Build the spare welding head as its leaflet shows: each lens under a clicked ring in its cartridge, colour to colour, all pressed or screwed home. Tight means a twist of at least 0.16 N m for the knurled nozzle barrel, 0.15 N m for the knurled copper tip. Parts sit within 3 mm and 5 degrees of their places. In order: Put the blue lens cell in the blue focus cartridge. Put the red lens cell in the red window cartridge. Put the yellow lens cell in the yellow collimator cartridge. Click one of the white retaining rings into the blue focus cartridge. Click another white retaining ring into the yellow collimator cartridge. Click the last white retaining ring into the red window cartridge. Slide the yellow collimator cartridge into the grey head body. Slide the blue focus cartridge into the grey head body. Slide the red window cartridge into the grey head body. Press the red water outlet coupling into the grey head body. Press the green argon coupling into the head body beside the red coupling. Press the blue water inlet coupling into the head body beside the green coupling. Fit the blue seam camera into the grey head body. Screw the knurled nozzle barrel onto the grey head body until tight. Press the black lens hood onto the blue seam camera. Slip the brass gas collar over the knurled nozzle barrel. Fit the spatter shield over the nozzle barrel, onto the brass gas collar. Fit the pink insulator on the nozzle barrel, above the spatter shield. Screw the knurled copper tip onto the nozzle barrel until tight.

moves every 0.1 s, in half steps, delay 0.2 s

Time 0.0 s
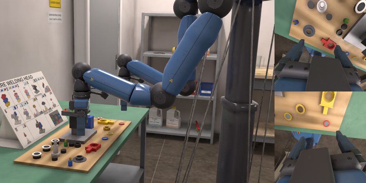C512 R486607648500600500493500600094e560574632 L448606556500600500493500600094e524564536

hold
L508488500
L519470501
L528450503502500510500
L534434506506500523500
L536426505510500531500
L536426505510500531500
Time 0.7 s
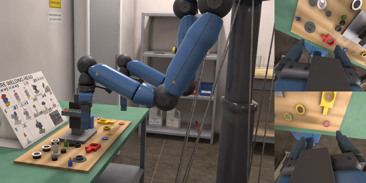C512 R486607648500600500493500600094e560574632 L454596557491600502494497600094e530567535

L530436505508500525500
L522452505507500519500
L513472503505500511500
hold
hold
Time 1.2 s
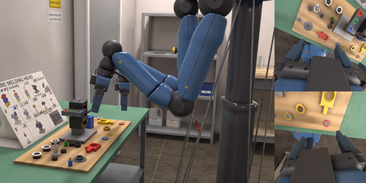C512 R486607648500600500493500600094e560574632 L461581558470595510495488599094e541571532

hold
hold
B501496495
B505486482
B510474465
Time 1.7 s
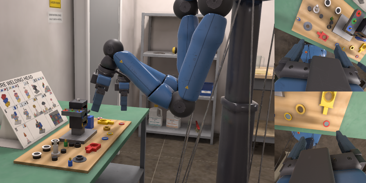C512 R486607649500600500494500600094e560574632 L461581559471595510496488599094e541571533

L497500511498500500500 B513463450
B514455441
B515452437
B515454439
B513460447
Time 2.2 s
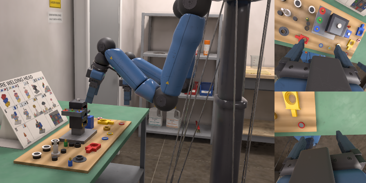C512 R493607686500600500513500599094e563574655 L451581602473595515515488598094e525571561

B510470459
B506483475
hold
hold
hold
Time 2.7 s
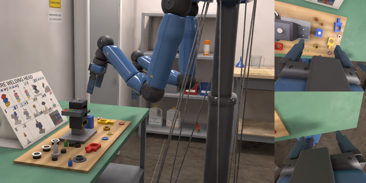C512 R503607711500600500525500597094e568574670 L451581633475595518527489596094e518571582

hold
hold
hold
hold
hold
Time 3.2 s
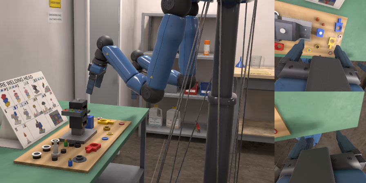C512 R503607710500600500525500597094e568574670 L450581632475595519527488596094e518571582

hold
hold
R519502503500500502500 L516524496496502493460
R540506511 L533552494490504486460
R557510512500500500500 L546572484485506483460
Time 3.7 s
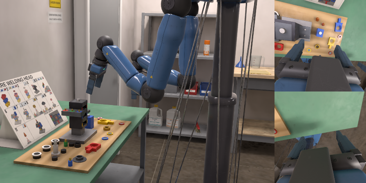C512 R504607710499600501525500597094e569574669 L451583631477596518527489596094e519571581

R565510510500500498500 L550584471482506480500
R556508509 L546586455482506478460
R539506507 L539584441484508477462
R519502503 L528578431488508485500
L518570425494506491500
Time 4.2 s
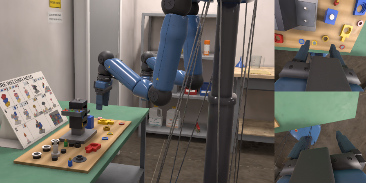C512 R519609712499600500525500597094e576572661 L463605621496600503532498595051e527573575

L513564420497506497500
L511560421498506500500
L508552442
L504544468500502500500
L500526485500502500500
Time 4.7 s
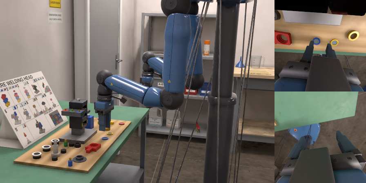C512 R519609712500600500525500597094e577572661 L467623601500600500537500593039e538574567

hold
hold
hold
hold
hold
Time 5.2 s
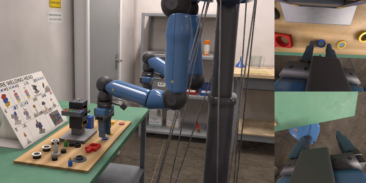C512 R519610713500600500525500597094e577572661 L467627600500600500538500593039e540574567

hold
L500498502
hold
L500500500
hold
hold
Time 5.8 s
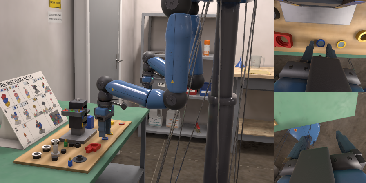C512 R519609713500600500525500597094e577572661 L467626600500600500538500593039e540574567

L500510502
L503520503
L502518501
L500512500
hold
L500500500
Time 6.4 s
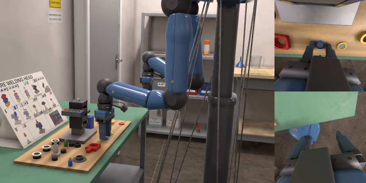C512 R519609713500600500525500597094e577572661 L467630600500600500538500593039e540574567

L502500500500500500487
hold
hold
hold
hold
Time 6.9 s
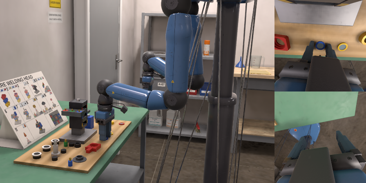C512 R519609712500600500525500597094e577572661 L467630600500600500538500593029e540574567

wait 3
L500490500
L499482504
L496472524500504500500
L495460547500508500500
L493448568500512500500
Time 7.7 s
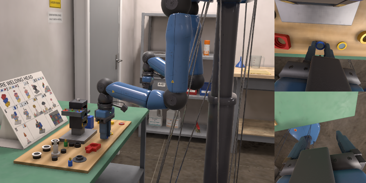C512 R519609712500600500525500597094e577572661 L467628601500600500538500593029e539574567

L490442581500514500500
L485444588500514500500
L480452594500514500500
L471468596500516500500
L463484596500516500500
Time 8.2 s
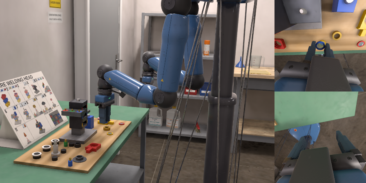C512 R519609712500600500525500597094e577572661 L464613622500600500549500587029e525573577

L454500594502514500500
L449512593502514500500
L447520590502514500500
L447524590500514500500
L447524590500514500500
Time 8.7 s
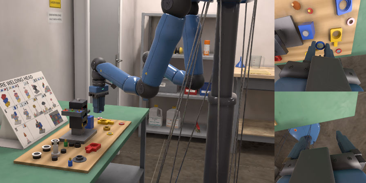C512 R519609712500600500525500597094e577572661 L453612648500600500561500579029e508565596

L449524585502514501500
L460528564502510501500
L477530539502506501500
L490518517
L496506501
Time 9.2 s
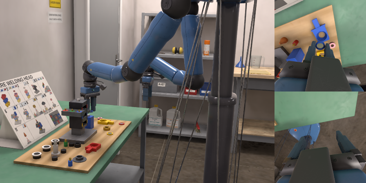C512 R519610713500600500525500597094e577572661 L441620670501600499569500572029e494550613

hold
hold
L500500500
hold
hold
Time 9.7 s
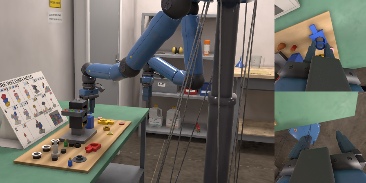C512 R519609712500600500525500597094e577572661 L440621671500600500570500572029e494550613

L500500502
hold
L500500500
hold
hold
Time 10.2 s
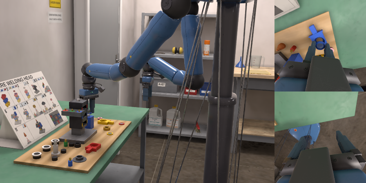C512 R519609712500600500525500597094e577572661 L440622671500600500570500572029e494550613

L498516499
L497530497
L498526499
L500514500
L500506500
L502504500500502500507
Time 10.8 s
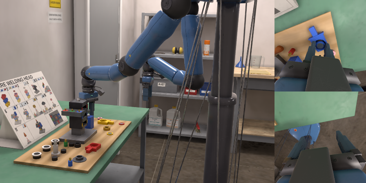C512 R519609713500600500525500597094e577572661 L439626671500600500570500572029e492548614

hold
L500500500
hold
hold
L500500500
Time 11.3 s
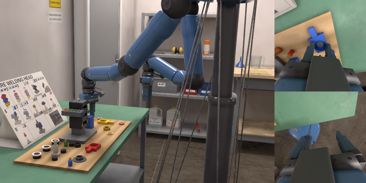C512 R519609713500600500525500597094e577572661 L439627671500600500571500571036e492548615

L500502500
hold
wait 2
L500494500
L504486499500500500503
L523482492500502500500
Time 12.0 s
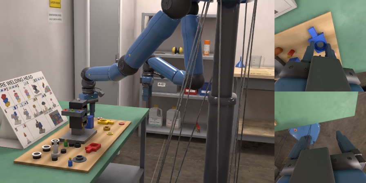C512 R519609713500600500525500597094e577572661 L439627671500600500570500571036e492548615

L547482484500508500500
L568478476500512500500
L582476473500514500500
L590478471500514500500
L591482469500514500500
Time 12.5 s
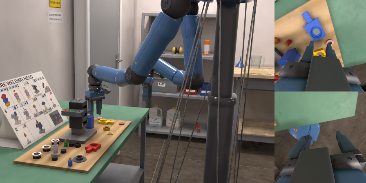C512 R519609713500600500525500597094e577572661 L453621666500600500576500565039e505560605

L591488469498516499500
L590496471498516499500
L586510472500514498500
L576526474500512498500
L549538483500508500500
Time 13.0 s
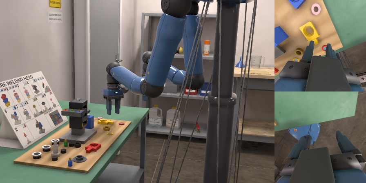C512 R519609713500600500525500597094e577572661 L477619658500600500584500554039e521570591

L521540493
L506526499
L500508502500500498500
hold
hold
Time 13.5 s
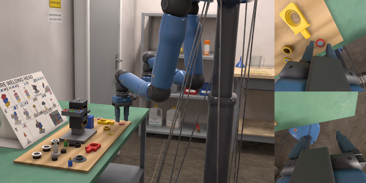C512 R519609713500600500525500597094e577572661 L484627656500600500586500551039e525571587

hold
hold
L500498498
hold
hold
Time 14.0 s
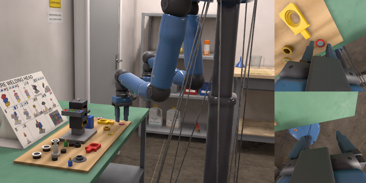C512 R519609712500600500525500597094e577572661 L484627656500600500586500551039e525571587

hold
L502510501
L502518501
L500516502
L500512500
hold
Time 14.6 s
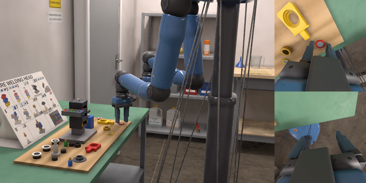C512 R519609712500600500525500597094e577572661 L484629656500600500586500551039e525571587

hold
L500500500500500500487
hold
hold
hold
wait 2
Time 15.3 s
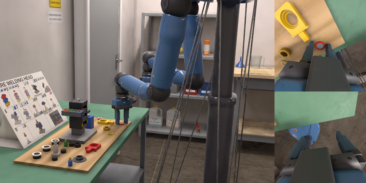C512 R519609713500600500525500597094e577572661 L484630656500600500586500551033e525571587

hold
hold
L500490500
L500480498
L497468486500496500500
L492460469500490500500
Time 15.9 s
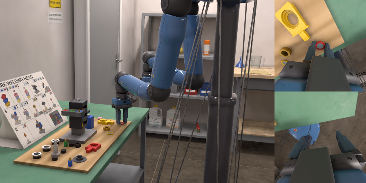C512 R519609713500600500525500597094e577572661 L484628656500600500586500551029e525571587

L483470440500482500500
L474486414500474500500
L470494400500468500500
L470496398498468500500
L470496400498470500500
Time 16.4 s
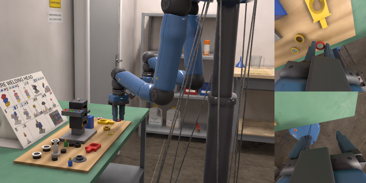C512 R519609713500600500525500597094e577572661 L478622638500600501574499567029e529573577

L469494403498470500500
L469494403498468500500
L471496402498468500500
L470496400498468500500
L470496400498468500500
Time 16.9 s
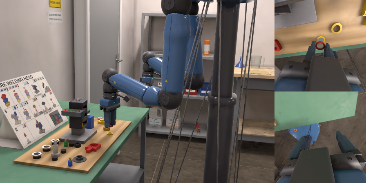C512 R519609713500600500525500597094e577572661 L470620611500600501551499586029e537574568

L470496400498470500500
L469496401498470500500
L469494401498468500500
L470496407498470500500
L476508430498478500500
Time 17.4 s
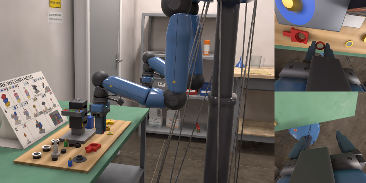C512 R519609712500600500525500597094e577572661 L462619583500600501524499597029e539574568

L485518456498486500500
L493514479
hold
hold
hold
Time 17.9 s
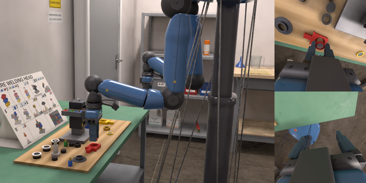C512 R519609712500600500525500597094e577572661 L458621572500600500512500599029e537574568

L500500500
hold
hold
L498502500
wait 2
L500498500
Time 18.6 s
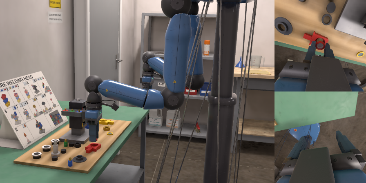C512 R519609713500600500525500597094e577572661 L458622573500600500512500599029e537574568

L502502500
L501516498
L501528498
L502524500
L500514500
L500508500
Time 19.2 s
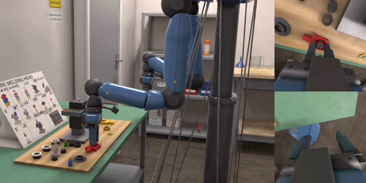C512 R519609712500600500525500597094e577572661 L458626572500600500512500599029e538574568

L500504500500500500510
L500502500500500500507
L500500500
hold
hold
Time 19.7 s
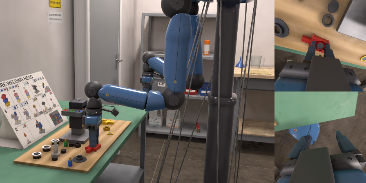C512 R519609712500600500525500597094e577572661 L458627572500600500512500599029e538574568

hold
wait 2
L500494500
L501488504500502500503
L509482527500508500500
L518478553500518500500
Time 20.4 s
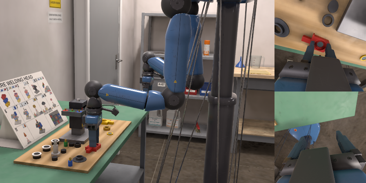C512 R519609712500600500525500597094e577572661 L458626573500600500513500599036e538574568

L524474578500528500500
L528476594500532500500
L530484602500534500500
L531494604500536500500
L530508602502534500500
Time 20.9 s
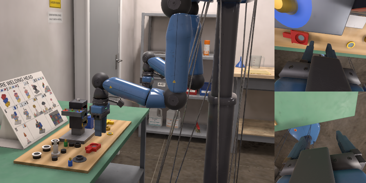C512 R519609713500600500525500597094e577572661 L465620594500600499537501593039e539574567

L529520596502532500500
L520528571502524500500
L513530544502516500500
L505520521
hold
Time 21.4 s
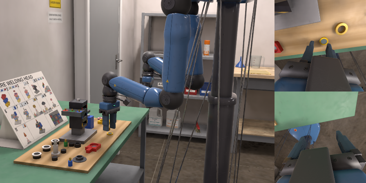C512 R519609713500600500525500597094e577572661 L472626616499600499560501580039e536574569

L500500500
hold
L500502500
L499510502
L499518502
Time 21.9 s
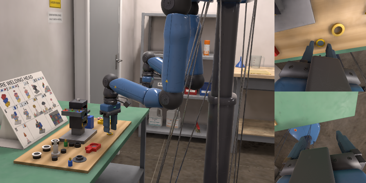C512 R519609712500600500525500597094e577572661 L472627616500600500560500580039e536574569

L500518502
L500512502
hold
hold
L500498500500500500487
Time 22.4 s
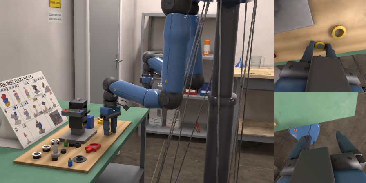C512 R519609712500600500525500597094e577572661 L472630617500600500560500580039e536574569

hold
hold
hold
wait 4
L500492500
L500482502
